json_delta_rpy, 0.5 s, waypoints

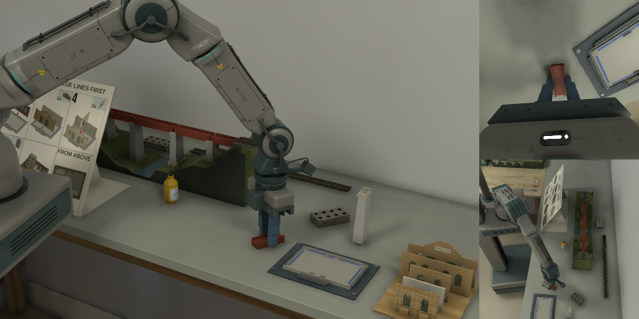R 294 -510 17, -1 0 -100, -67 -74 1, 23. Camera -1038 -855 788, 88 27 -40, 30 -95 2

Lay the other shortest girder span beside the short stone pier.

{"arm": {"position": {"x": 9.0, "y": 16.2, "z": 71.1}, "rotation": {"roll": 0.4, "pitch": -0.2, "yaw": 6.6}, "grip": 0.16}}
